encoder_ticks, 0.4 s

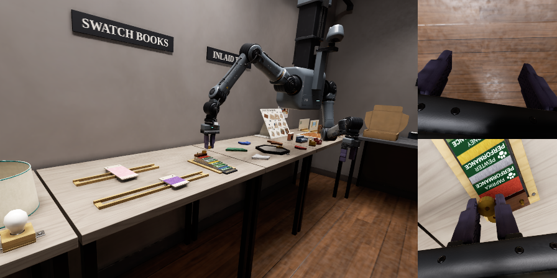R joints -3 119 -99 92 12 27 -83, -16 -747 96, 0 0 -100, -10 -100 0, 24. L joints 13 -6 -44 100 12 -115 33, 390 -44 60, 0 0 -100, 0 100 0, 94. Torso joints 405. Base. Camera 983 -1433 382, -81 55 -20, 55 83 6
2011,3406,919,3098,2189,2358,1100,24,2202,1976,1551,3189,2179,742,2427,94,405,0,0,2048

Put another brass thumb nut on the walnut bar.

1903,3337,901,2971,2352,2393,652,13,2201,1976,1551,3189,2179,741,2427,94,405,0,0,2048
